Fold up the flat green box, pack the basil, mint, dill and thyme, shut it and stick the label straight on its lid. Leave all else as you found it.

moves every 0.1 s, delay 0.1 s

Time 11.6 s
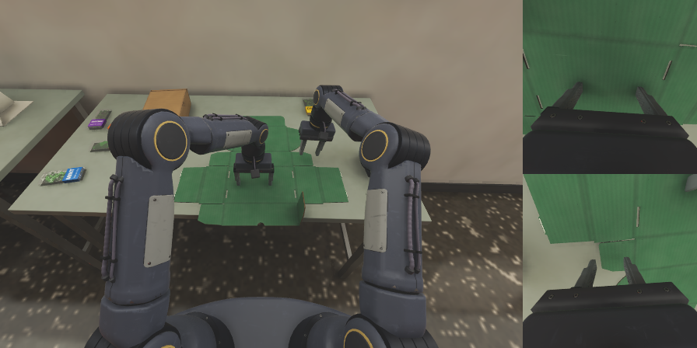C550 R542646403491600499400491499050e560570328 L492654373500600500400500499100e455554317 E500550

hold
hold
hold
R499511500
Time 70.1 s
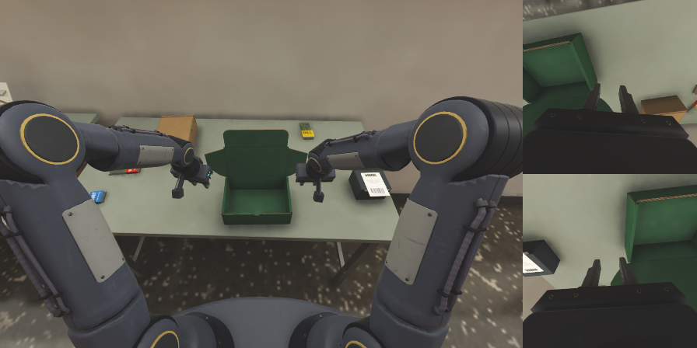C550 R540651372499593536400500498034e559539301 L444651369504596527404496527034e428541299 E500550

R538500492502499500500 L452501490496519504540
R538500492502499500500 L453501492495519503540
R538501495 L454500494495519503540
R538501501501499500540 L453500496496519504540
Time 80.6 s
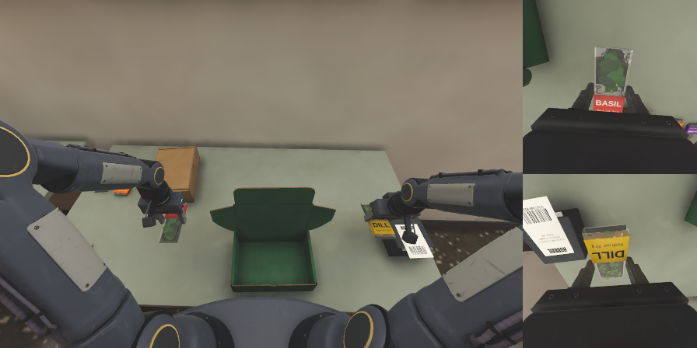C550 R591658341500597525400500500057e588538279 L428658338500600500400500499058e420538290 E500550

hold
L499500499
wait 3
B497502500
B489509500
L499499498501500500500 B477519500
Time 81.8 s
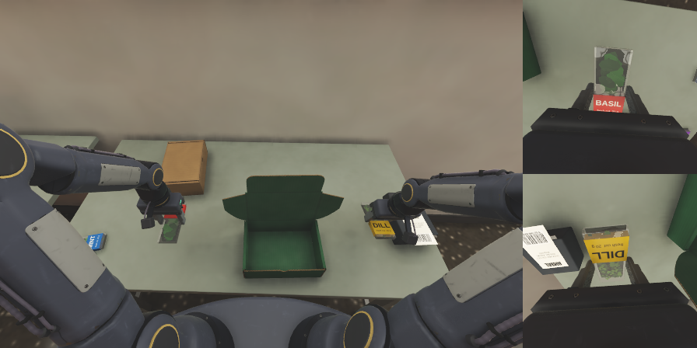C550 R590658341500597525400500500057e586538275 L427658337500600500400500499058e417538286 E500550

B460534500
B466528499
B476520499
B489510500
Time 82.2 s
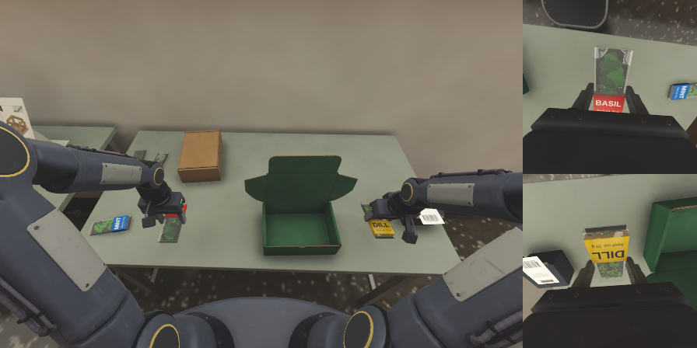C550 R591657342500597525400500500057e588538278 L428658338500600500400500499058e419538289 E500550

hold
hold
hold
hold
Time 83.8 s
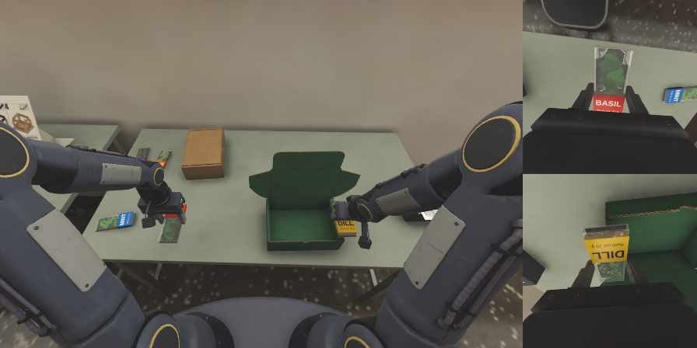C550 R563661345499592539400500498057e565535292 L428658338500600500400500499058e420538289 E500550

R455509509
R463524508
R478539505
R491545502
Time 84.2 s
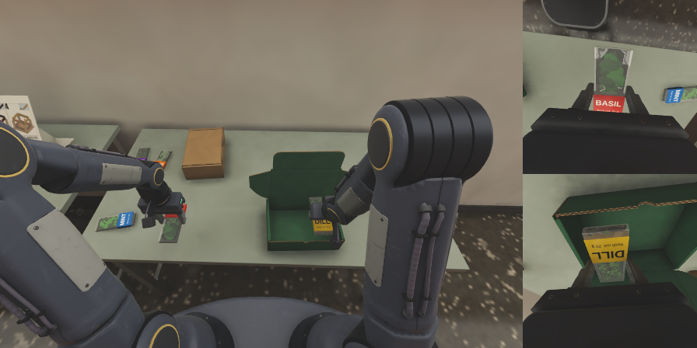C550 R548664349499591542400500498057e540539300 L428658338500600500400500499058e420538289 E500550

R497544499 L503499499
R500535498 L521499500
R501527498500500500514 L543500501
R501516499 L556501502
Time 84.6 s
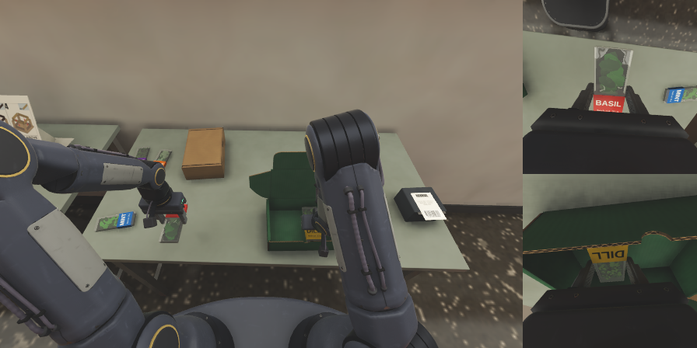C550 R544684349499591542400500498057e528555315 L431658338500600500400500499058e422538290 E500550

R501506500 L557501502500499500500
R501499499 L556501502
R500495499 L556501502
R500478499 L557501502
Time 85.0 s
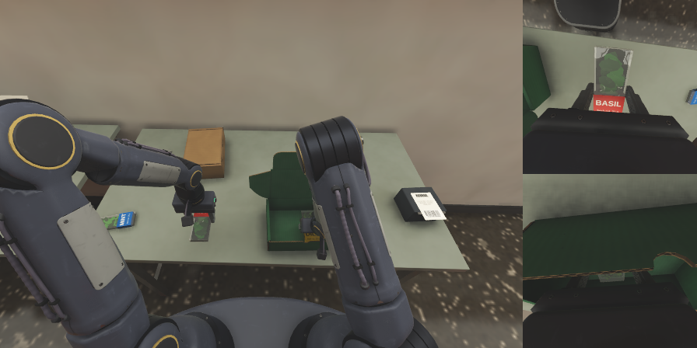C550 R544688349499591542400500498071e526559318 L454658340500600500400500499058e432538296 E500550

R501459499 L556500502
R505449497 L556500502500499500500
R510451495 L556501503
R522461493495500500500 L555502504
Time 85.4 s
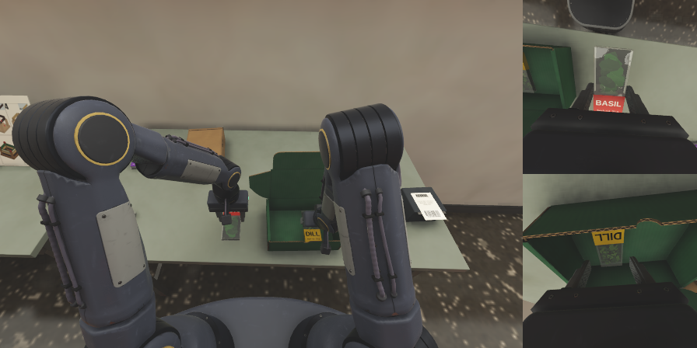C550 R545677349499591542400500498071e534545307 L474659341500600500400500498058e446540302 E500550

R535471490490500500500 L556503505
R547480488488500500500 L556504505
R551486487488500500500 L556504507
R551491489488500499500 L554506509
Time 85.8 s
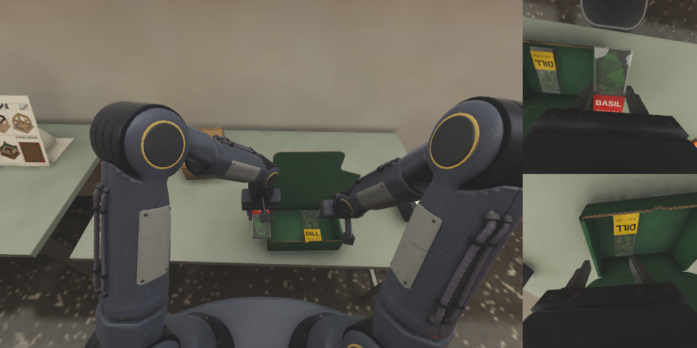C550 R558661346499595532400500498071e564535293 L500661344500600500400500498058e462545307 E500550

R550494491488500499500 L550510511
R549497494489500500500 L536524509
R548498495489500500500 L521540506
R531499497492500500500 L508547503
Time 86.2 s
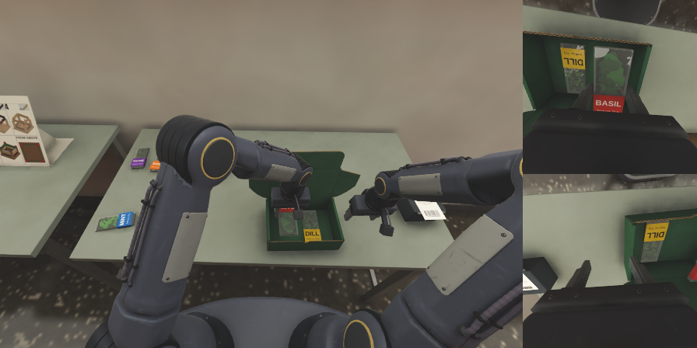C550 R579659343500599515400500498071e582538286 L521666348499600500400499498058e476554311 E500550

R512499498 L501547501
L499537499
L498529498500500499515
L499515499
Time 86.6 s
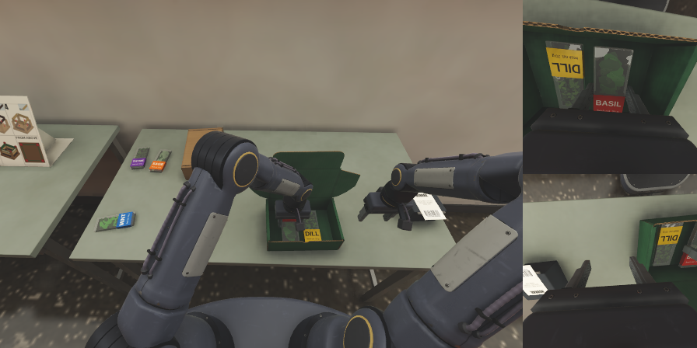C550 R587658342499600508400500498071e585540286 L523685349500600500400500498058e483567317 E500550

hold
L499500500
hold
L499498499
L499497499
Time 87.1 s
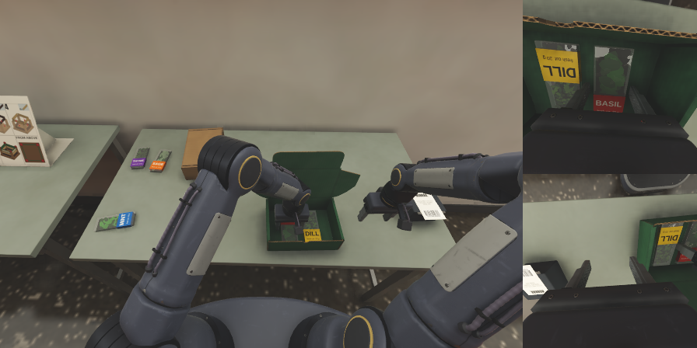C550 R587659342500600508400500498071e585540286 L523689349500600500400500498073e484569318 E500550

L499497499
R500499499
hold
hold
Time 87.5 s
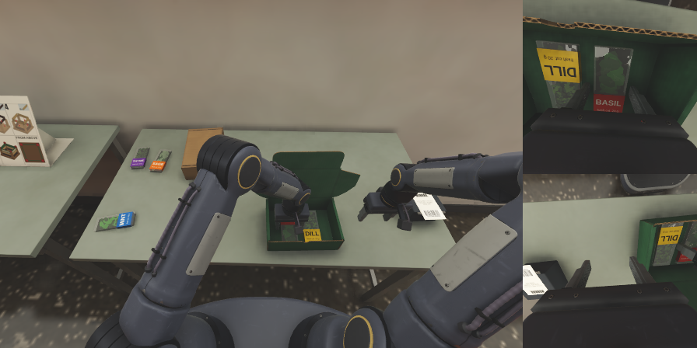C550 R587659342500600508400500498071e585540286 L523689349500600500400500498073e484569318 E500550

hold
hold
R498499499 L499499499
R497499499
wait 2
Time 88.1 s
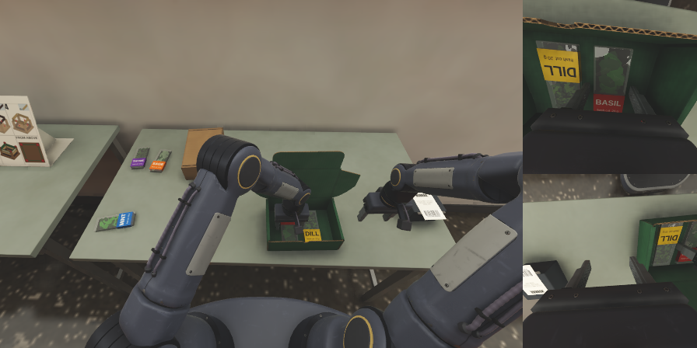C550 R587659342500600508400500498071e585540286 L523689349500600500400500498073e484569318 E500550

hold
L499476499e491486496
L498454499e484472490
R499498499 L493444498e479465485
L486448494e477467484
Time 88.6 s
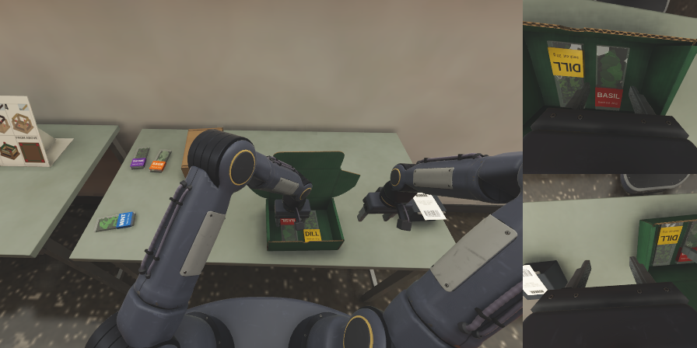C550 R587659342500600508400500498071e585540286 L523679349500600500400500498073e480563316 E500550

L472459490e471468484
L459472486e466471485
L449482485e463474486
L447488486e463479487
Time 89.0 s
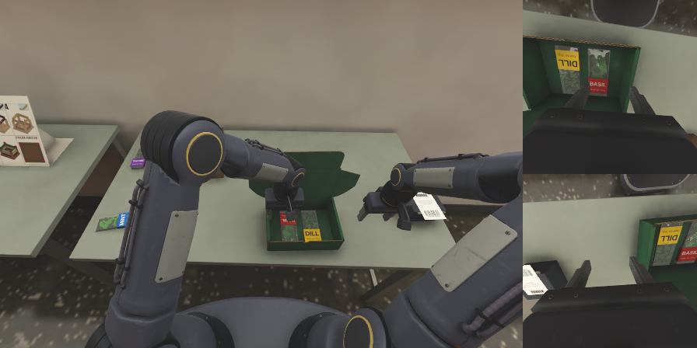C550 R587658342499600508400500498071e585540286 L512662345501600500400501498073e468549309 E500550

L444492488e463483489
L445495491e465487490
L445498495e466491491
L444499498500501501505e466494492
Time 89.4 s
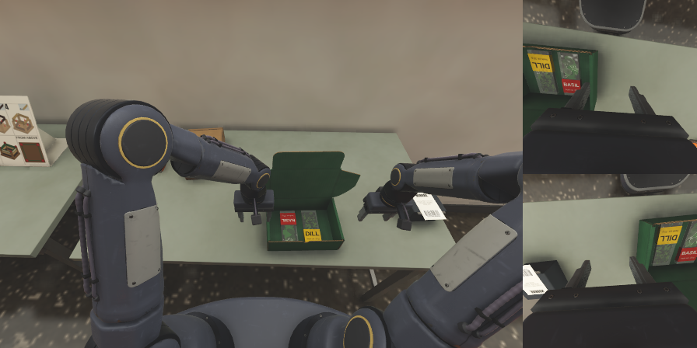C550 R587658342500600508400500498071e585540287 L490658340501600500400501498073e453541303 E500550

L449500501500508501500
L451500503500515500500
L450501505500518500500
L446501506500518500500
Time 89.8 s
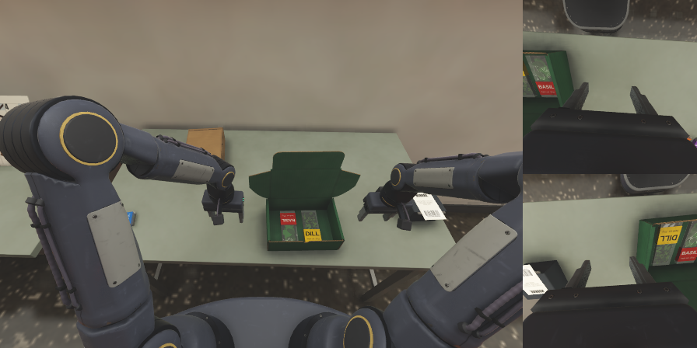C550 R587658342500600508400500498071e585540287 L471658340500600500400500505078e439539301 E500550

L444501506500518501500
L444500507500517500500
L443500507500518500500
L443501506501518500500
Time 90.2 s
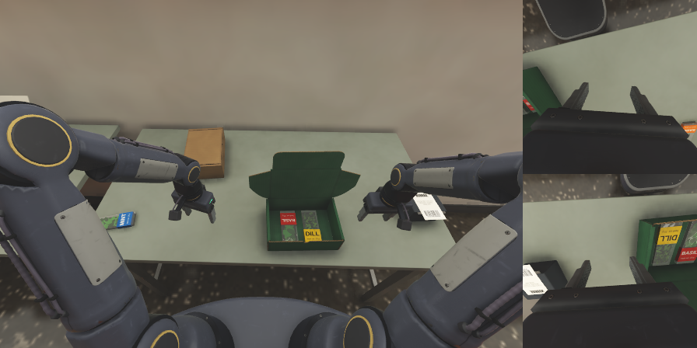C550 R587658342500600508400500498071e585540287 L446659343500600500406501533078e425540297 E500550

L445501506501517501500
L444501506500517501500
L445501506500517500500
L445501507500517500500
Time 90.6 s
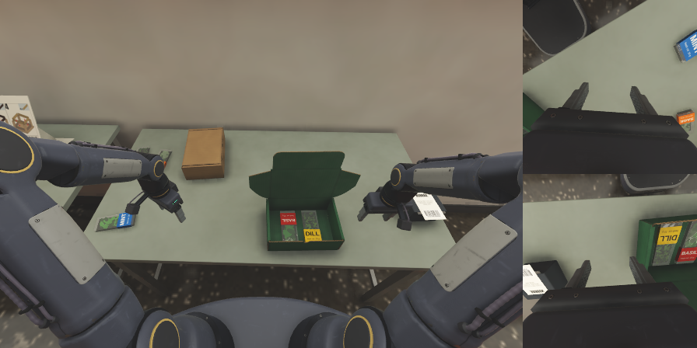C550 R587658342500600508400500498071e585540287 L422660346500600500417500556078e414543294 E500550

L445501506500518500500
L445501506500518500500
L444501506501517501500
L447501506501517501500
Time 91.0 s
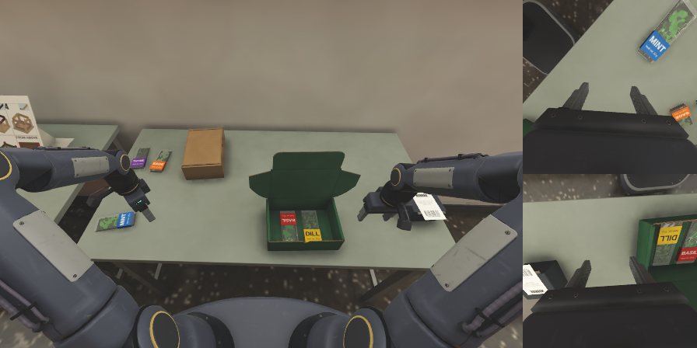C550 R587658342500600508400500498071e585540286 L399660349501600499434501575078e404548292 E500550

L450502506500519500500
L454505505500520500500
L456514505501517500500
L457523505501514501500
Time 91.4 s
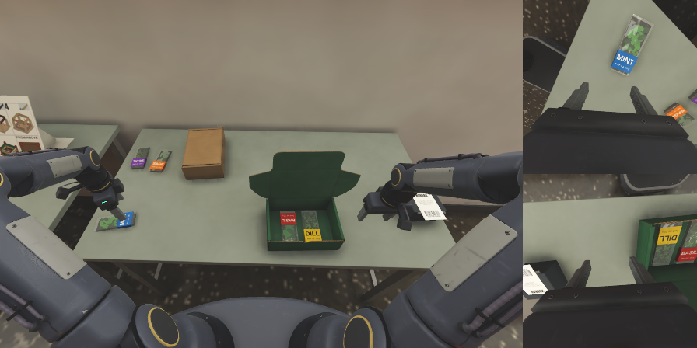C550 R587658342500600508400500498071e586540287 L380661351501600499453501588078e395556292 E500550

L460534504500515501500
L468538503500515500500
L482527501501510500500
L494509500
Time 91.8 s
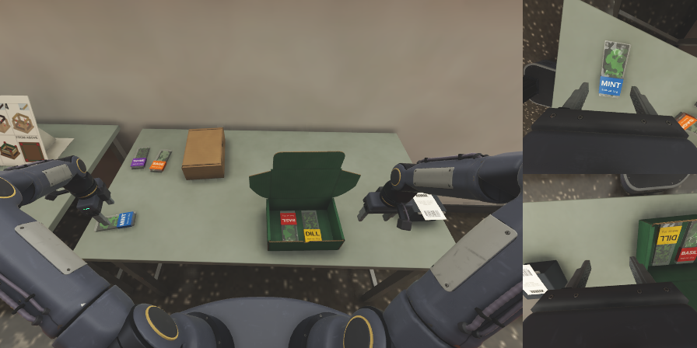C550 R587658342500600508400500498071e586540286 L361674353501600499476501597078e387570295 E500550

L500499500
hold
L501501500
L501511501500502501500
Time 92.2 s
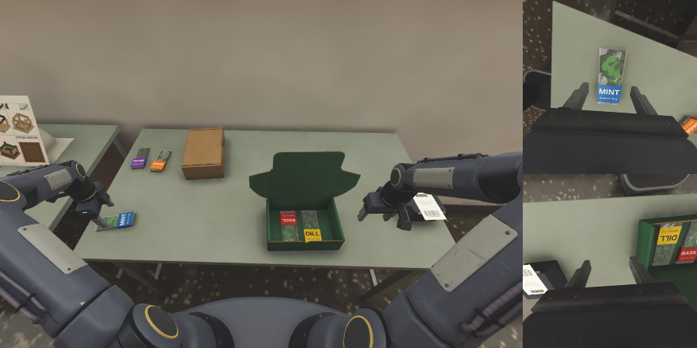C550 R587658342500600508400500498071e586540286 L360677353500600500479500598078e386572296 E500550

L500521502500503501500
L500526501
L500524500500501500478
L500517499
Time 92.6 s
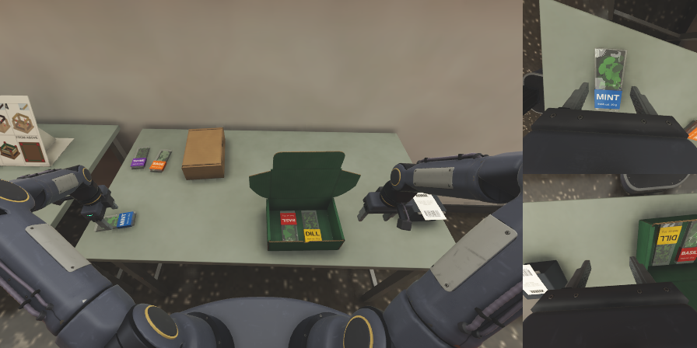C550 R587658342500600508400500498071e586540286 L360683354500600500482500598078e385577298 E500550

L501510499
L500503499
hold
hold
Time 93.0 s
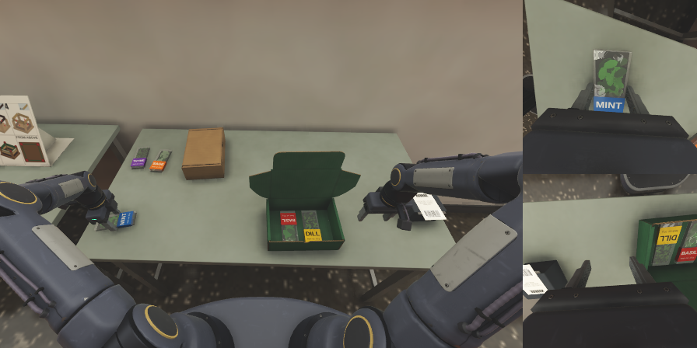C550 R587658342500600508400500498071e586540286 L360690354500600500483500598058e384580300 E500550

hold
hold
L501477499
L501454499
L500440500
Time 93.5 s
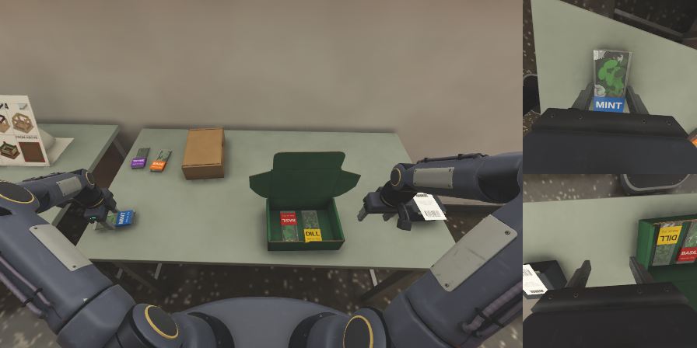C550 R588658342500600508400500498071e586540286 L360684354500600500483500598058e385579299 E500550

L504444498500499500500
L515455497500496500500
L530469495500492500500
L543483493500488500500
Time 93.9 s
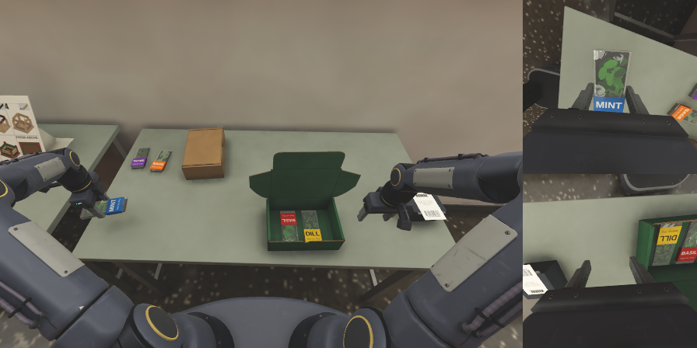C550 R587658342500600508400500498071e586540287 L363664354499600500479500598058e389564293 E500550

L552493492500485500500
L555499491500485499500
L556499491500485499500e517484499
L555499491500484500500
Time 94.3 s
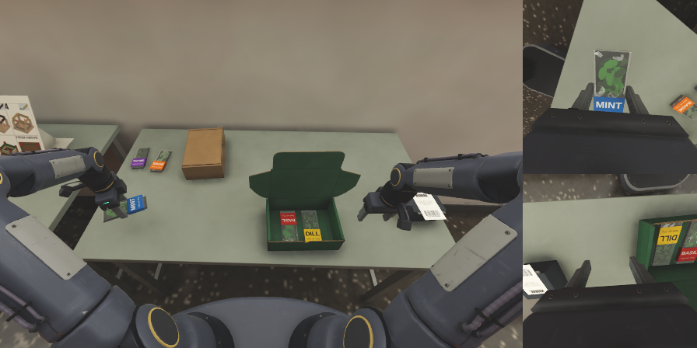C550 R587658342500600508400500498071e585540286 L385661351499600500459499591058e397554291 E500550

L556499491500484500500
L556499491500484500500
L555499491500484499500
L556499491500484499500
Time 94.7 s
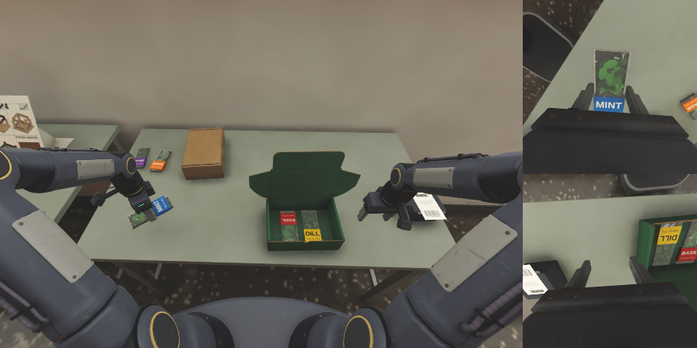C550 R587658342500600508400500498071e585540286 L408661348499600500440499580058e406547292 E500550

L556498491500484500500
L556498491500485500500
L556499492500485500500
L554500492500484499500
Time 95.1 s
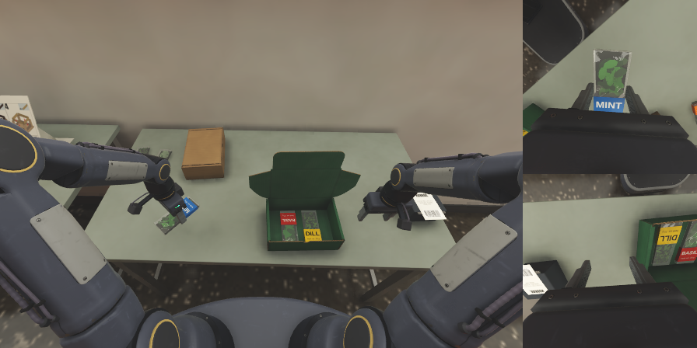C550 R587658342500600508400500498071e585540286 L431661345499600501423499564058e416543295 E500550

L555499491500484499500
L555499490499484500500
L555499492500484500500
L554499495500484499500
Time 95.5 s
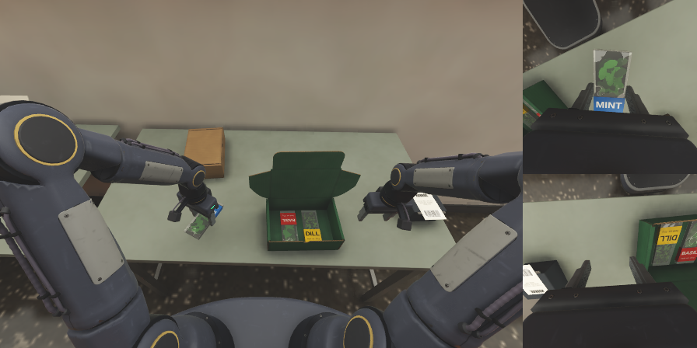C550 R587658342500600508400500498071e585540286 L451660342499600500412499548058e428541299 E500550

L553498497500485499500
L554497500500485500500
L556497502500485500500
L556500503500485499500
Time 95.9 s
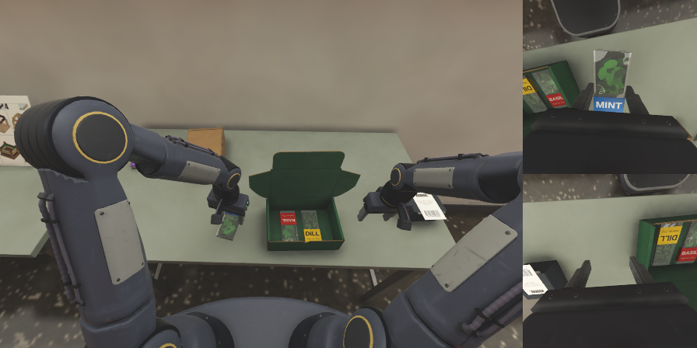C550 R587658342500600508400500498071e585540286 L477660341499600500403499524058e442541303 E500550

L554502504500485499500
L554503505500485500500
L555503506501486500500
L553504508501491499500e535517510
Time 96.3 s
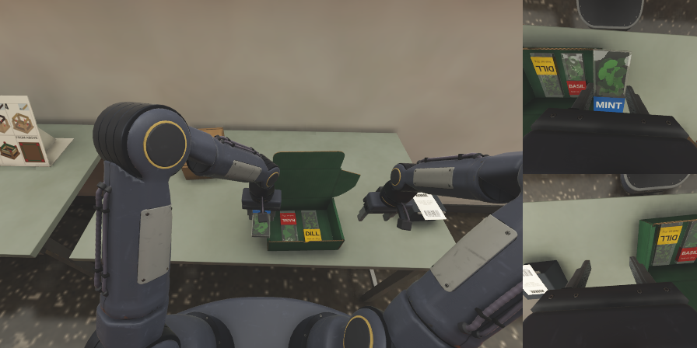C550 R587658342500600508400500498071e585540286 L501661344499600499400499503058e460544307 E500550

L550507510
L542519510
L531532508
L517541505
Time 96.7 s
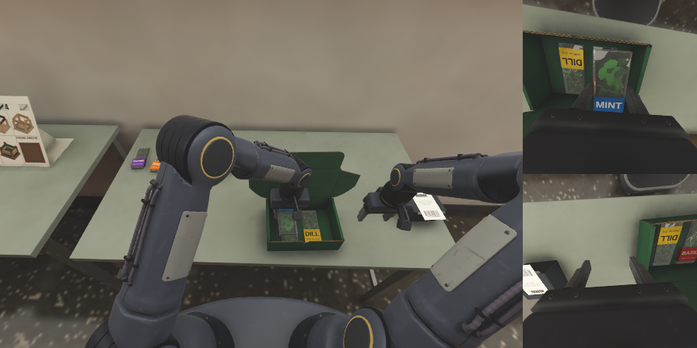C550 R587659342500600508400500498071e585540287 L520667348499600500400499497058e474553311 E500550

L506544502
L499537500
L498527499500500500514
L499515499
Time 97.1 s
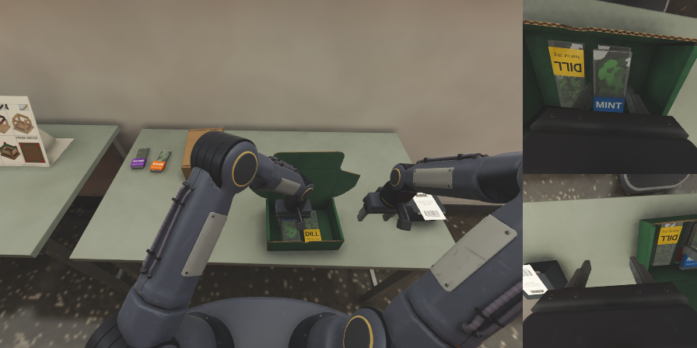C550 R587659342500600508400500498071e585540286 L523683349499600500400499497058e482565317 E500550

hold
hold
hold
hold
hold
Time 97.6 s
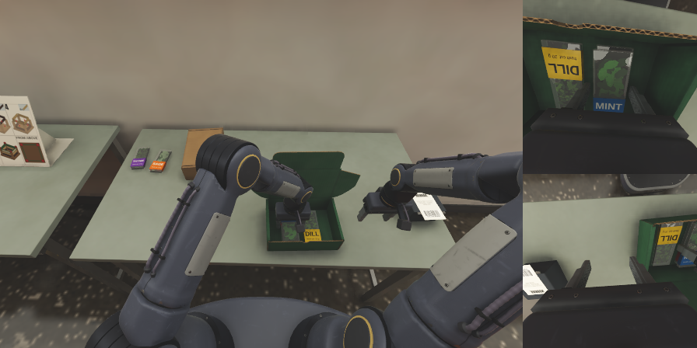C550 R587659342500600508400500498071e585540286 L523687349499600500400499497072e484568318 E500550

L499498499
L499497499
L499497499
hold
hold
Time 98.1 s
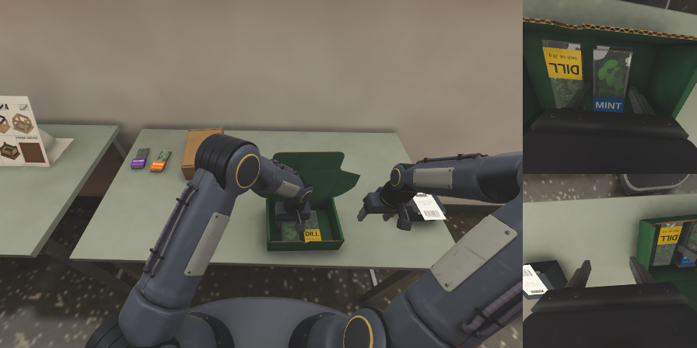C550 R587659342500600508400500498071e585540286 L523686349499600500400499497072e484568318 E500550

hold
R500499493 L499476499
R500499487 L497454498
R501498484499500500500 L490445495
R501497484 L480452492
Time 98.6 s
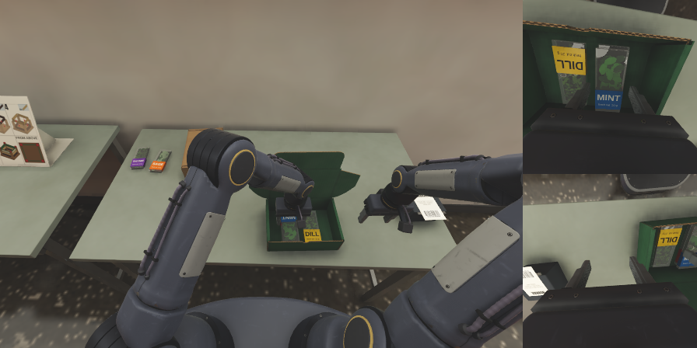C550 R587659339499600508400500498071e585539285 L523677349499600500400499497072e481561315 E500550

R501498485498500500500 L466465489
R501498485 L454477485500500500500
R501498485 L448487484
R501498485499500499500 L447491486
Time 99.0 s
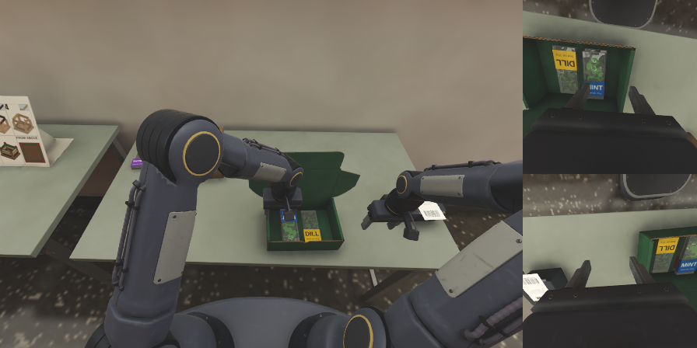C550 R588658334499600506400500498071e585537282 L510661345500600500400500497072e468548308 E500550

R501499485 L445494490500501500500
R501499485499500500500 L445496494
R501498484498500500500 L443497498501500500500e462492491
R501498485 L445498502503499500500e465493490
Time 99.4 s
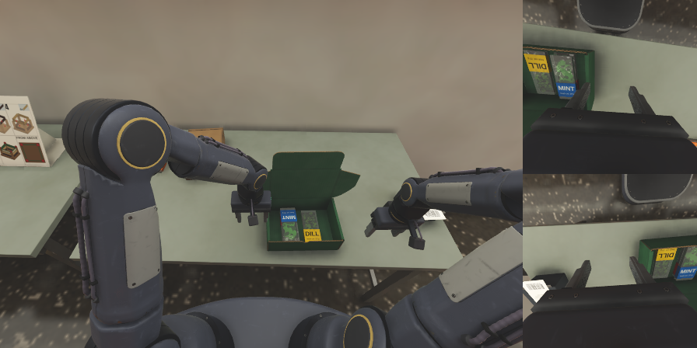C550 R589658328500600505400500498071e585536278 L488659340500600500400500498072e453540303 E500550

R501498485499500500500 L444498507505499500500e469494488
R501498485499500500500 L445498510507499501500e472494488
R502498485499500500500 L446498512507498501500e474496489
R502499485499500500500 L446498513507498501506
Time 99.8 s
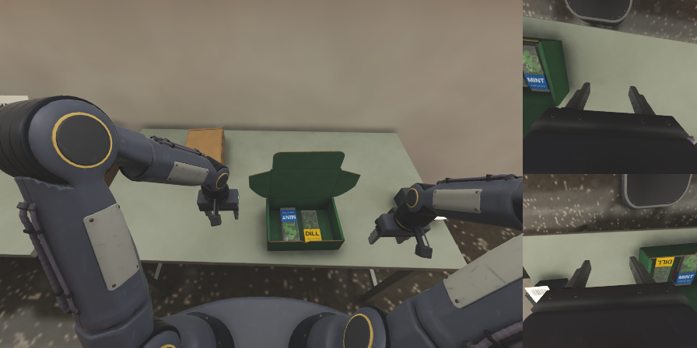C550 R590657322500600503400500498071e584535274 L465658343500600507400500497072e439537298 E500550

R501499485499500500500 L446498515507498501500
R501498485499500500500 L447498518507499501500
R501498484498500500500 L448498523507499500500
R502498486 L451498526508499500500
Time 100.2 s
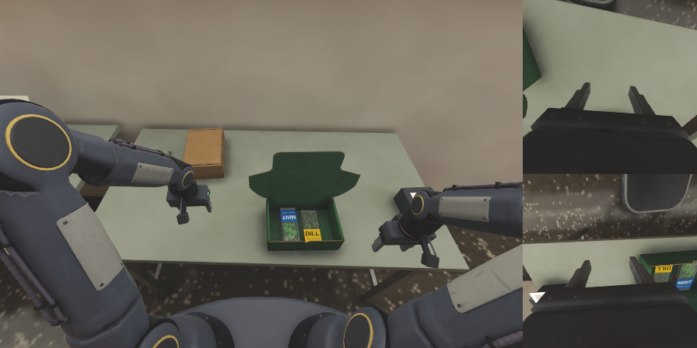C550 R591657316500600502400500498071e584533271 L442657349499599517400500494072e429537294 E500550

R501499491 L453498529508498501500
L454498530508498501500
L455499531507498501500
L455499531507499501500
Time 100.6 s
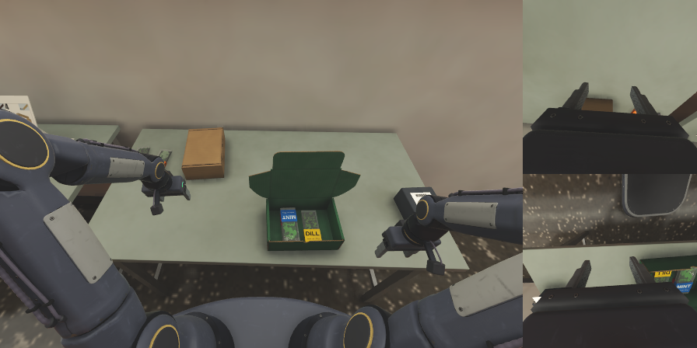C550 R591656312500600500400500498071e584533269 L425657360498597526400500493078e420541295 E500550

L455499531507499500500
L454498531508498500500
L455498530508498501500
L457498529507499501500
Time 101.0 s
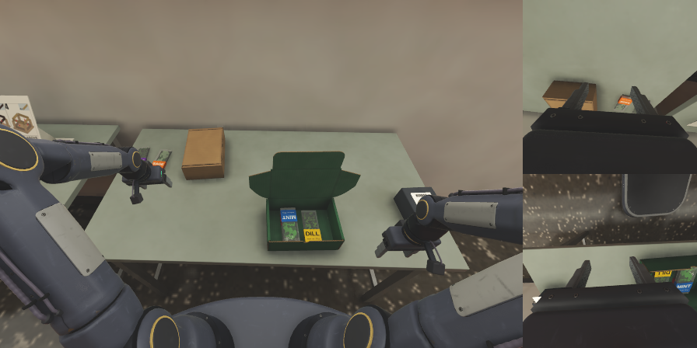C550 R592656312500600500400500498071e584533268 L403657374497593536400500490078e410547297 E500550

L472499518504499500500
hold
L500498500501500500500
hold
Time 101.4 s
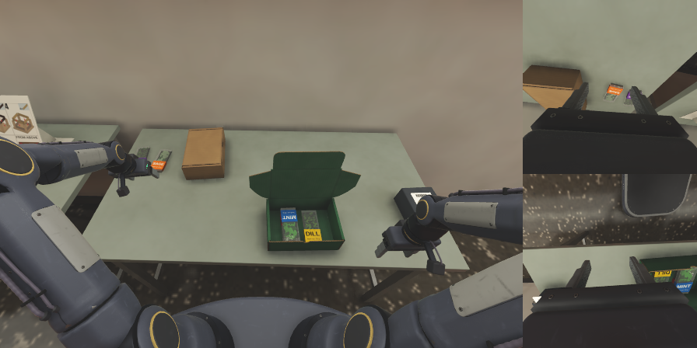C550 R592656312500600500400500498071e584533268 L391656382496591542401501489078e404553298 E500550

hold
hold
hold
R501500499 L502500499
hold
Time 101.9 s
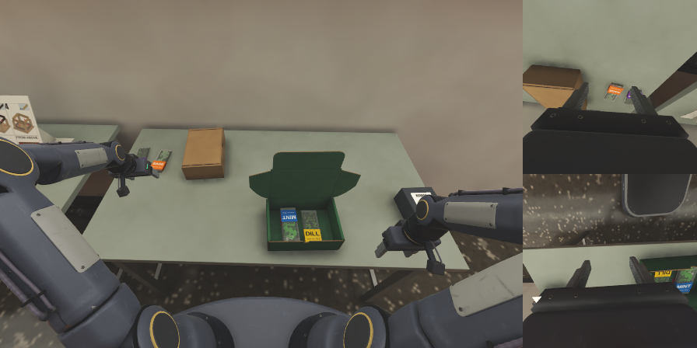C550 R592656312500600500400500498071e584533268 L391656382496591542401501489078e404553298 E500550

R501500499
hold
hold
B503503500
B511510501
